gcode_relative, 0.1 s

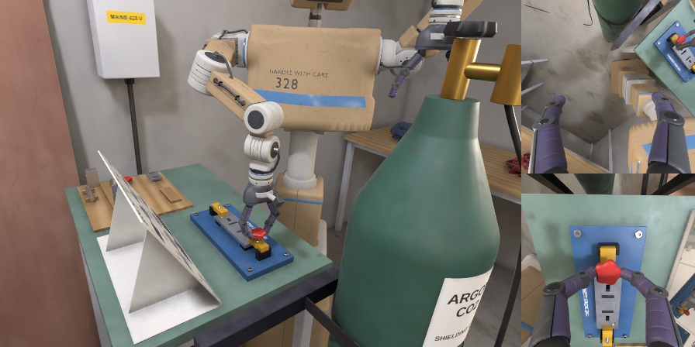R 404 -80 86, 0 0 -100, 69 -72 0, 30, tips 0 -24 145, 0 23 146. L 295 286 454, 0 0 -100, 0 -100 0, 126, tips 0 75 146, 0 -74 147. Base. Camera 1123 41 560, -91 -15 -39, -18 98 4

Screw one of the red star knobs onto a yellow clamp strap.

T1 G91 G1 X-0.1 Y0.0 Z-0.4 A-0.1 B-0.1 C-11.3 S15.5
T1 M100 (thumb) 0.0 -2.0 1.5
T1 M100 (index) 0.0 2.5 2.0
